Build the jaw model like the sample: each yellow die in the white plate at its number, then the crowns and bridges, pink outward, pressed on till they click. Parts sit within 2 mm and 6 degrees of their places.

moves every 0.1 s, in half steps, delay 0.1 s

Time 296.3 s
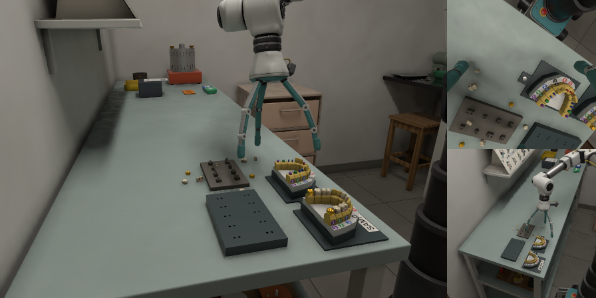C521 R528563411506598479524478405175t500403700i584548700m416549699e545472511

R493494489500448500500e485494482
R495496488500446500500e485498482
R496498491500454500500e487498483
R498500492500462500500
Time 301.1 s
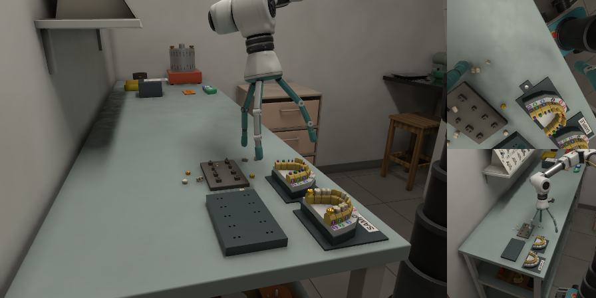C521 R529562414513597482559478422175t500404700i584548700m416549699e544472510

hold
hold
R500494504501488503500
R497490510501474505500
R494488519501454510500
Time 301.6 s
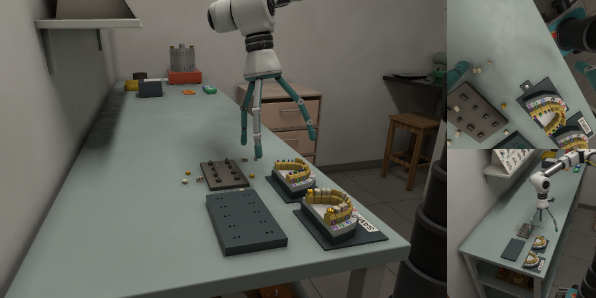C521 R528562415513598482560478423175t500404700i584548700m416549699e544472510

R491488527502438513500e506488506
R489490535503418515500e506484506
R485492542504402516500
R483494546507392516500
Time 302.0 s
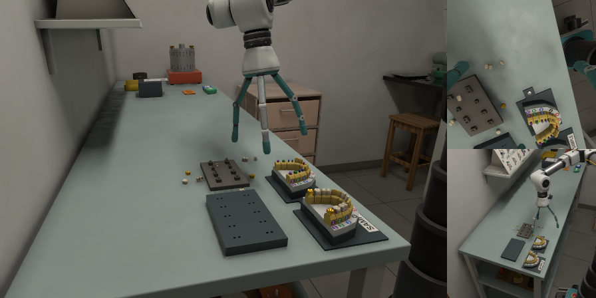C521 R527560419512598487580482443175t500404700i584548700m416549699e545470511

R482494547508386514500
R481496549509384512500
R481496549509384508500e504488505
R481498549510384506500e504486505
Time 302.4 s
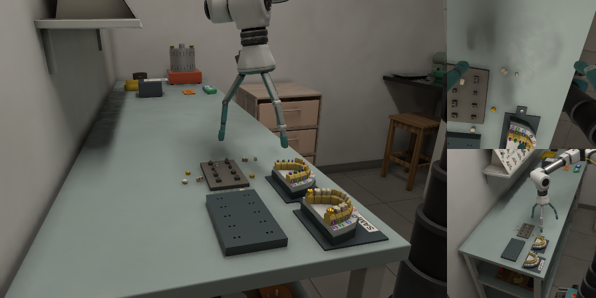C521 R524560427509600496600491497175t500404700i584548700m416549699e545469511

R483498550512384502500e505484507
R482500547512384500500e504490505
R483500550514382496500e504490505
R481502549515384495500e504490505
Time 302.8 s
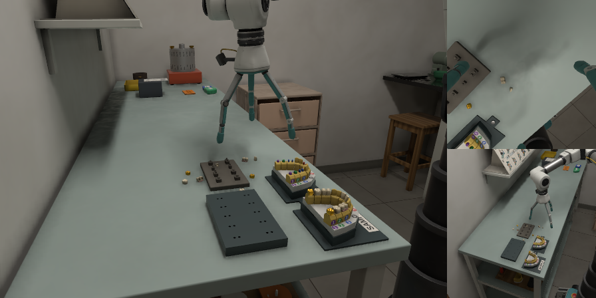C521 R520560435506600507584491554175t500404700i584548700m416549699e545467511

R482504547516386493500e502490501
R485506542515396490500
R487508539513410489500
R490508529510430490500
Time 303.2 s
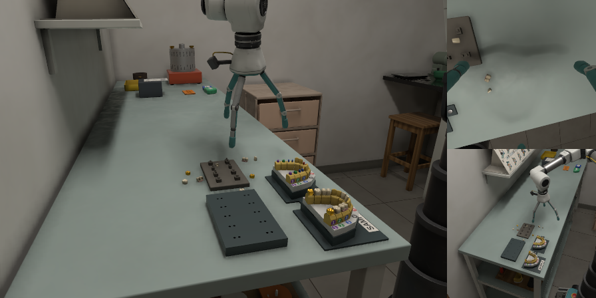C521 R517561444502599517538484591175t500404700i584548700m416549699e545465511

R493508521508448493500
R496506511506468494500
hold
hold
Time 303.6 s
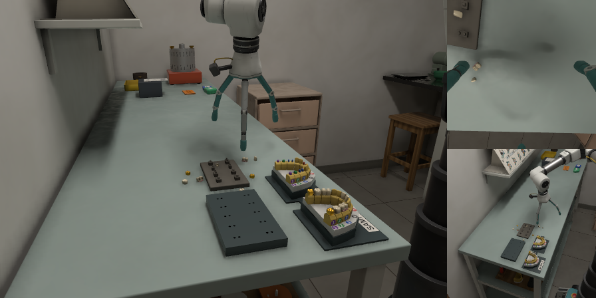C521 R515562448501598522506478597175t500404700i584548700m416549699e545465511

hold
hold
hold
R503508506
R502518513
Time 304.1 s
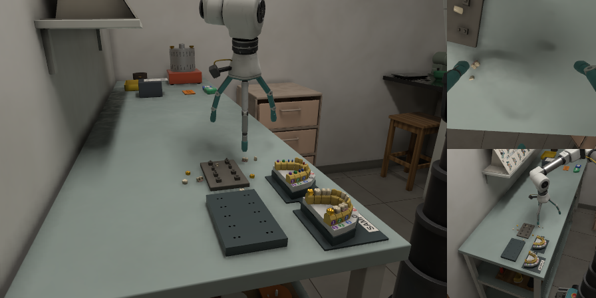C521 R515563448501597523503477597175t500404700i584548700m416549699e545465511

R502524513
R502524508
R503520502
R503514499
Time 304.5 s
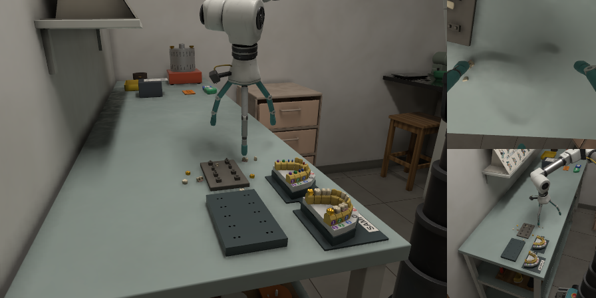C521 R515566450501597523503477597175t500404700i584548700m416549699e545466512

R501510498
R501508498
R503504502
R503502506
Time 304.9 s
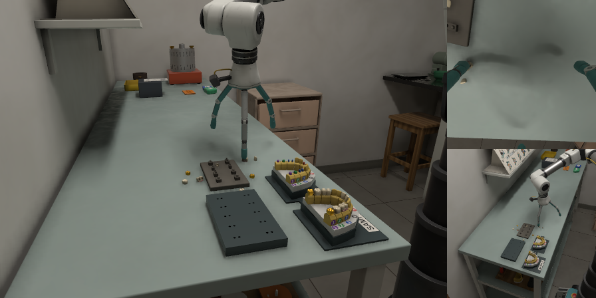C521 R515568450501597523503477597175t500404700i584548700m416549699e545467511

R503500511
R502500513
R502498508
R502494504
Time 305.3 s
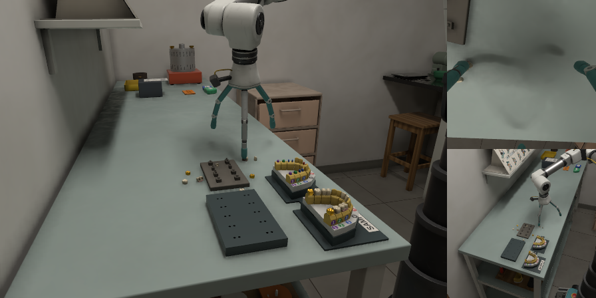C521 R515569452501598522503478597175t500404699i584548700m416549699e546468513

R503492502
R503490499
R503486499
R502480497
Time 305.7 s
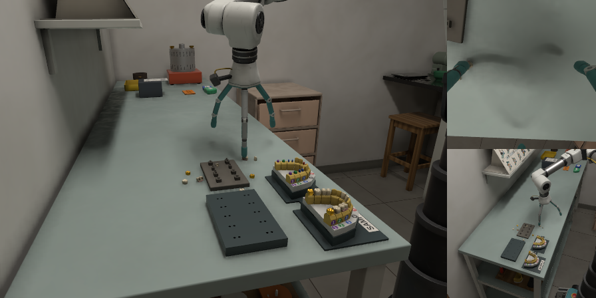C521 R515568453501597522503478597175t500404700i584548700m416549699e547467513

R501468487
R502460476
R502466476e492484491
hold
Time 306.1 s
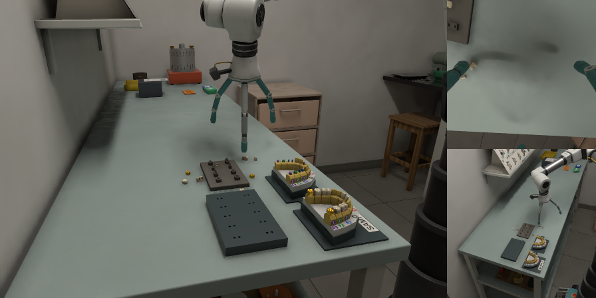C521 R515564451501597522503478597175t500404700i584548700m416549699e547466513

hold
hold
hold
hold
R506492481499504502500
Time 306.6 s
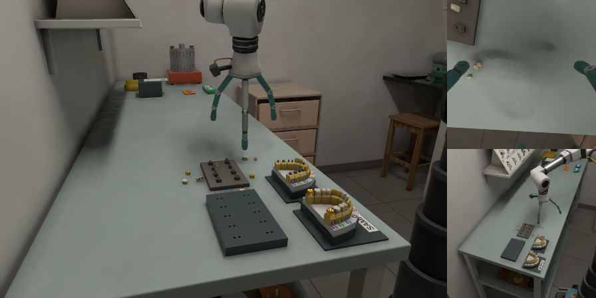C521 R515562450501597523503477597175t500404700i584548700m416549699e546464512

R511486460499510502500
R520484429500518500500
R529488401500526500500
R533496385500532500500
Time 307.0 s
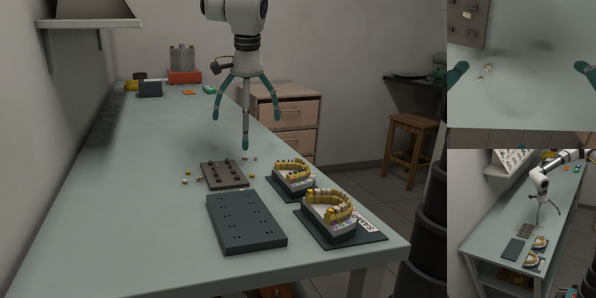C521 R517561444502597522509478597175t500404700i584548700m416549699e543464509

R534504384500532500500e441512413
R530512402500528500500e453514425
R524518426500520500500e465514443
R516516456500514500500e481508469
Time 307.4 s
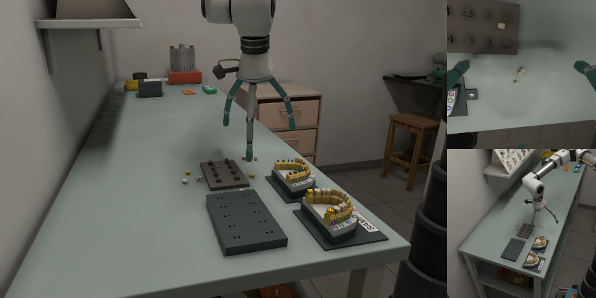C521 R521561427505597522524477594175t500404700i584548700m416549699e534466496

R508510477e492508486
hold
hold
hold
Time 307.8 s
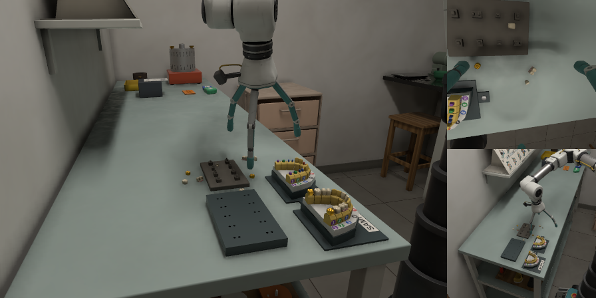C521 R522563423507597522529477593175t500404700i584548700m416549699e531467491

hold
R506508506
R506518513
R506524513
R504524509
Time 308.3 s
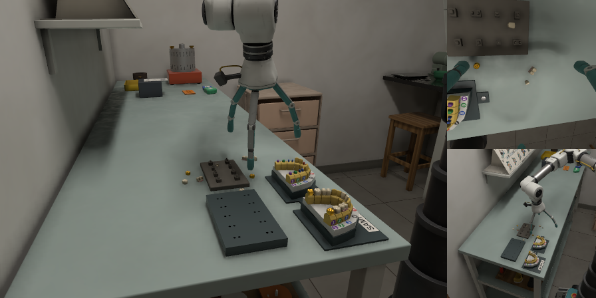C521 R523564424506597522529477593175t500404700i584548700m416549699e531467492

R503518502
R503514499
R503510499
R503508499
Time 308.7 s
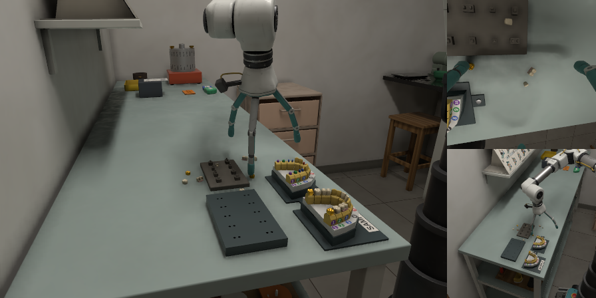C521 R523568425507597522528477593175t500404700i584548700m416549699e532469492

R504506505
R506502510
R509500517
R509500521
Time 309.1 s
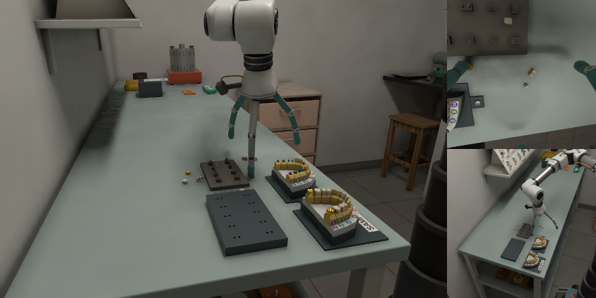C521 R523569426506597521528478593175t500403699i584548700m416549699e532470493

R509500521
R509500521
R509500521
R509500521
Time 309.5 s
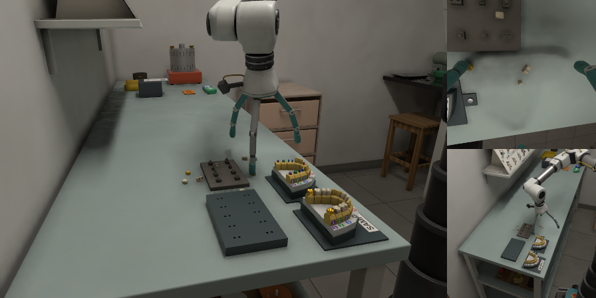C521 R524569429506598521529478593175t500403699i584548700m416549699e534470496

R510498519
R509498521
R509498521
R508500518
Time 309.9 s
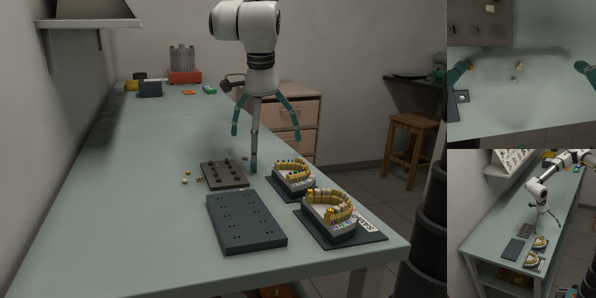C521 R525569432506598521529478593175t500403699i584548700m416549699e536470499

R506498513t500501501
R505496507
R503492502
R503490499t500501500
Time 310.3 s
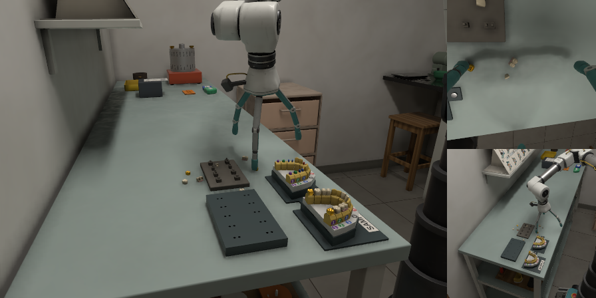C521 R526569435506598521529478593175t500404700i584548700m416549699e537469502

R503486499t500500499
R502480497
R498470487
R497462477
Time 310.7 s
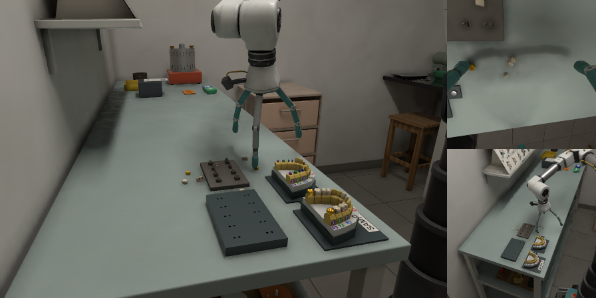C521 R526568435507597522528477593175t500404699i584548700m416549699e538469502

R497466477
hold
hold
hold
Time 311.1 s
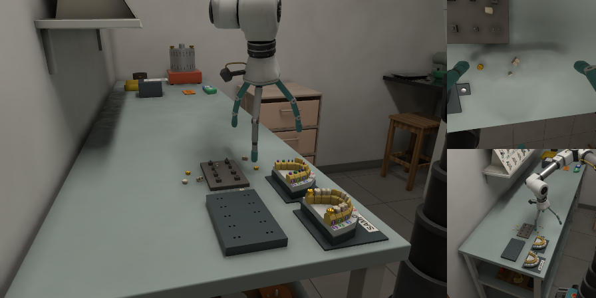C521 R525563432506597522528477593175t500404699i584548700m416549699e536467500

hold
R491488500
R477478501e502486501
R451474505500502500500e502482504
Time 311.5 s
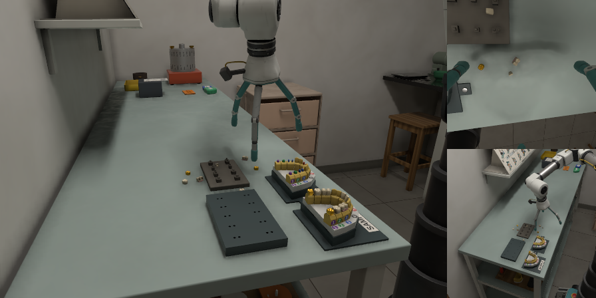C521 R525563432507597522528477593175t500404699i584548700m416549699e536467500

R430476506500504500500
R414484509
R410494509500504500500
R424502508
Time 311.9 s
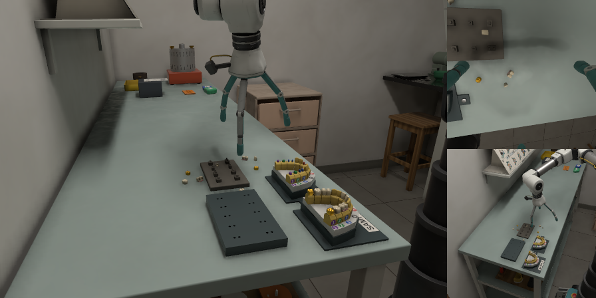C521 R516559433507597521530477593175t500404699i584548700m416549699e536464499

R442508504
R466508504501502503500
hold
hold
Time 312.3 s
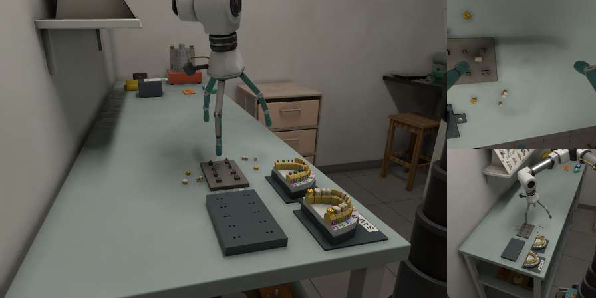C521 R506560434508597521531477592175t500404699i584548700m416549699e535465497

hold
hold
R504508505
R506518510
R507524511
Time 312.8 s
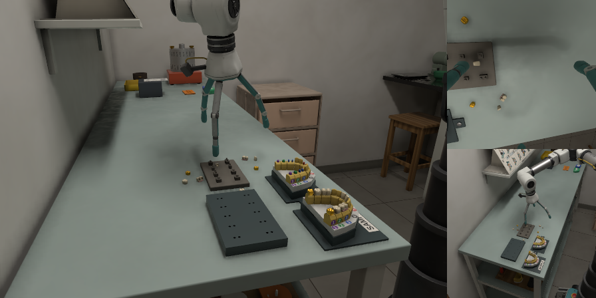C521 R505561435507597522532477592175t500404699i584548700m416549699e534465497

R505524507
R503518502
R503514499
R503510499
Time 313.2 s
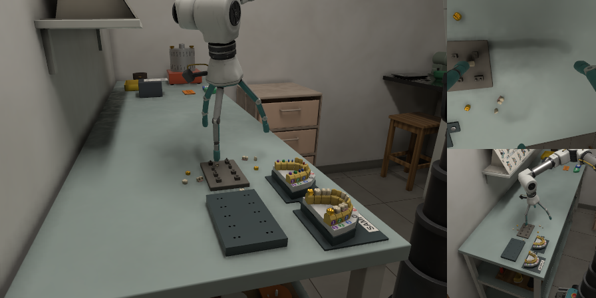C521 R505565436507597521532477592175t500404699i584548700m416549699e535467498

R503508499
R503506495
R504504493
R504502489
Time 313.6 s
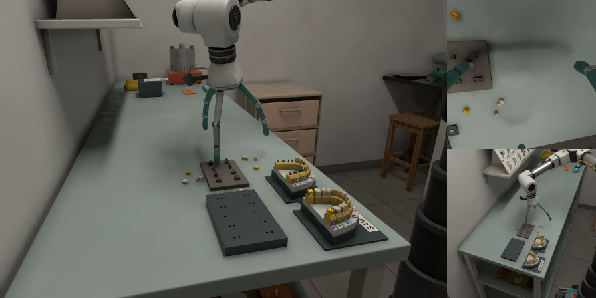C521 R505566436507597522532477592175t500404699i584548700m416549699e535468498

R504500489
Rt500500501
hold
hold
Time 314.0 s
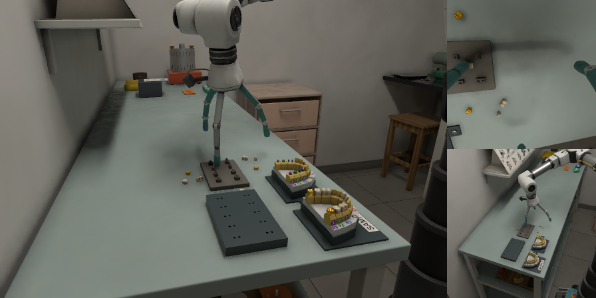C521 R505567435507597521532478592175t500403699i584548700m416549699e534468497

hold
hold
hold
R503500495t500501500
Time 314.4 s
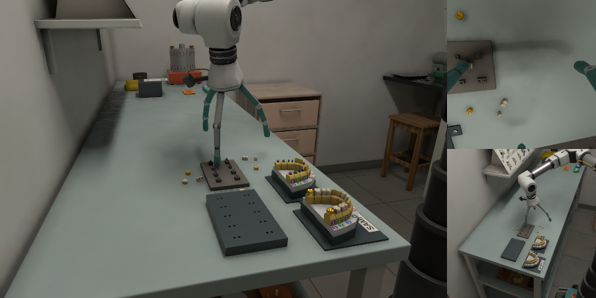C521 R505567435507597521532478592175t500403700i584548700m416549699e534468497

R504500493
R503500490t500501500
R504500489
R504500489
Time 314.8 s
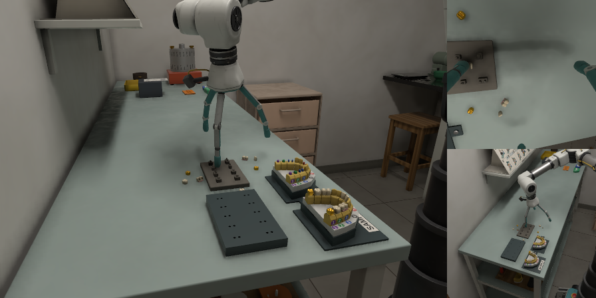C521 R506567434507597521532478592175t500404700i584548700m416549699e534469496

R504498489
hold
R503494495
R504492498
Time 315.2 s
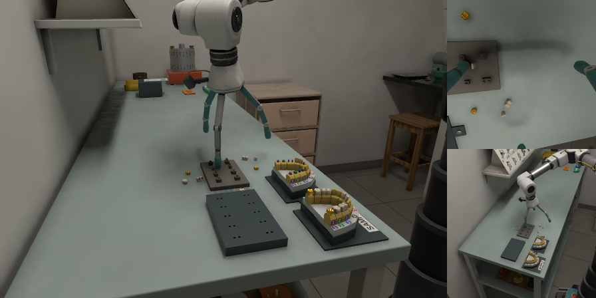C521 R506567433507597522531477592175t500404700i584548700m416549699e533469495

R504488498
R504484498
R502480497
R498470487
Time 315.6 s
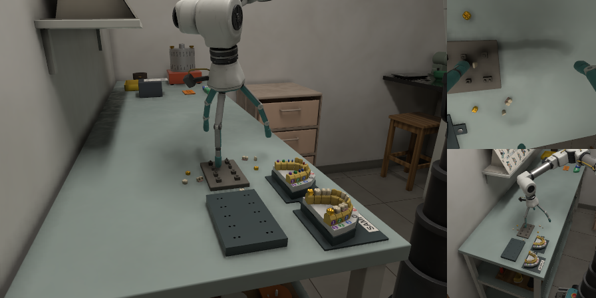C521 R506566433507597522532477592175t500404700i584548700m416549699e533468495

R494462478
R494466478
hold
hold
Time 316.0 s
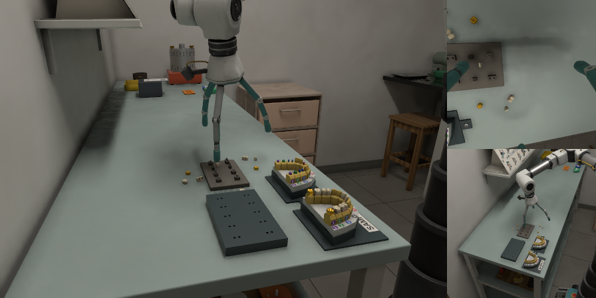C521 R505562430507597521532478592175t500404700i584548700m416549699e533466494

hold
hold
R492492486e494496490
R480490475500498500500e488492477
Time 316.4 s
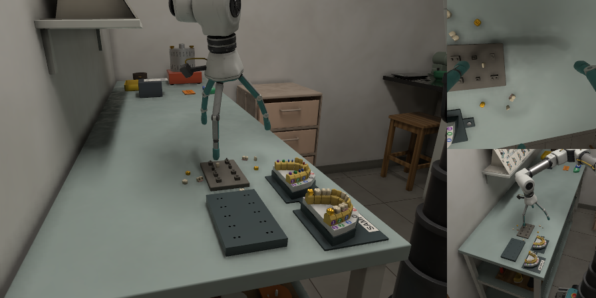C521 R505561430507597522532477592175t500404700i584548700m416549699e532466493

R461492459500496500500
R448498450500494500500
R452508452500494500500
R463516460
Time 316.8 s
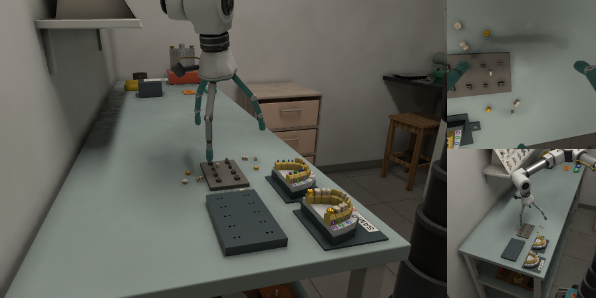C521 R500560425507597522530477593175t500404700i584548700m416549699e530465488

R479514476
R491508488499498502500
hold
hold
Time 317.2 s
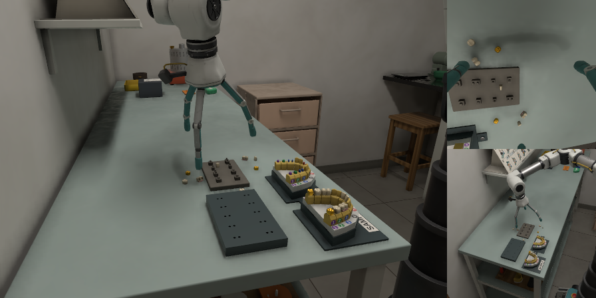C521 R495562421507597522528477593175t500404700i584548700m416549699e527467482

hold
R505510507
R505520515
R505526515
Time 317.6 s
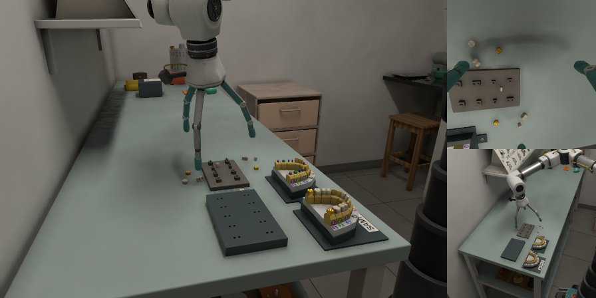C521 R495563421506598521528478593175t500404700i584548700m416549699e527467482

R504524509
R502518504
R503514499
R503510499
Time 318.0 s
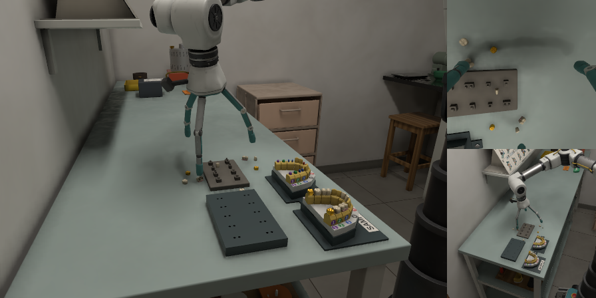C521 R495567423506598521528478593175t500404700i584548700m416549699e528469484

R504508498
R505504496
R506502494
R507500492
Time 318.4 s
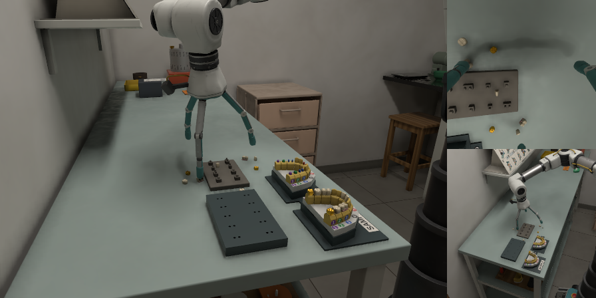C521 R495568422506598521528478593175t500404700i584548700m416549699e528470483

R509500492
R510500490t500499500
R509500492
R507500492
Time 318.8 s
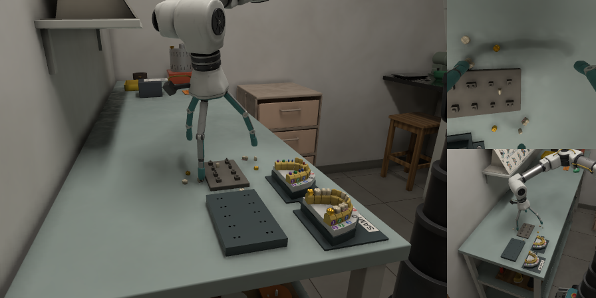C521 R497568421506598521528478593175t500403700i584548700m416549699e527470483

hold
hold
hold
hold
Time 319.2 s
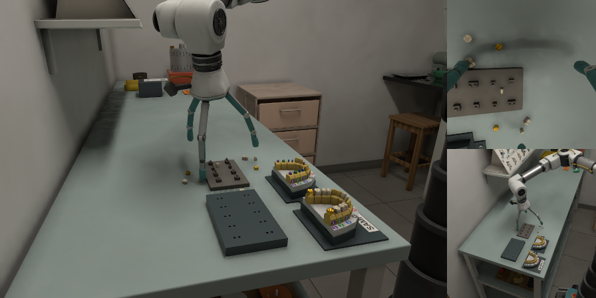C521 R497569421506598521528478594175t500403700i584548700m416549699e527470483

R504498498
R506498494
R508496493t500500499
R509494492
R508492493
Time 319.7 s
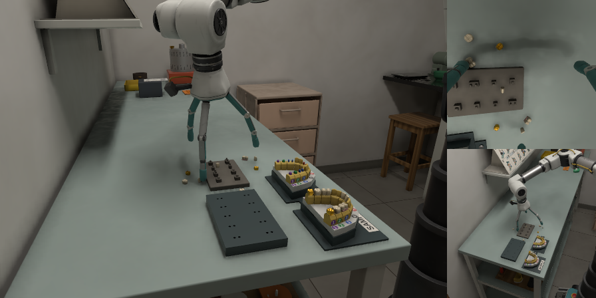C521 R497569420506598521528478593175t500403699i584548700m416549699e527470482

R506490494t500500501
R504490498t500500501
R504488498
R503486499
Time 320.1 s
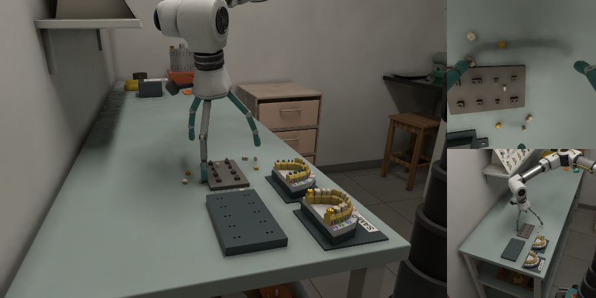C521 R498568420506598521528478593175t500403700i584548700m416549699e527470482

R502480497
R498470487
R497462477
R497468477
